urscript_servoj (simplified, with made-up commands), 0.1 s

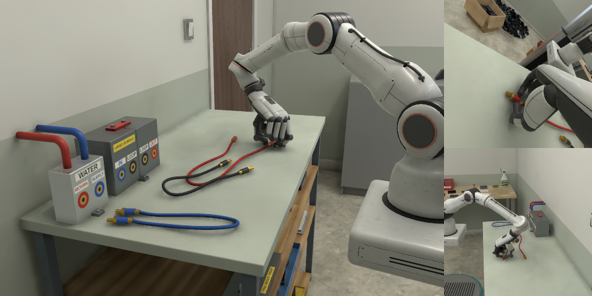R joints 31 54 59 -50 124 114, 552 -336 0, 9 9 -99, -98 17 -7, 10, tips 24 45 155, 25 90 156, 9 62 103, -14 57 92, -31 55 83. Torso joints 490. Base. Camera 82 892 442, 45 -83 -32, -88 -47 -2
servoj([0.5372, 0.9448, 1.0283, -0.8749, 2.1612, 1.9976])
rq_move(237)
set_thumb([0.024, 0.045, 0.155])
set_index([0.025, 0.090, 0.156])
set_middle([0.009, 0.062, 0.103])
set_ring([-0.014, 0.057, 0.092])
set_little([-0.031, 0.055, 0.083])
set_torso([0.490])
set_base([0.000, 0.000, 0.0000])

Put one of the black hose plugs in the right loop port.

servoj([0.5369, 0.9363, 1.0328, -0.8770, 2.1667, 1.9940])
rq_move(236)
set_thumb([0.024, 0.044, 0.155])
set_index([0.025, 0.091, 0.158])
set_middle([0.009, 0.062, 0.106])
set_ring([-0.014, 0.057, 0.094])
set_little([-0.030, 0.056, 0.084])
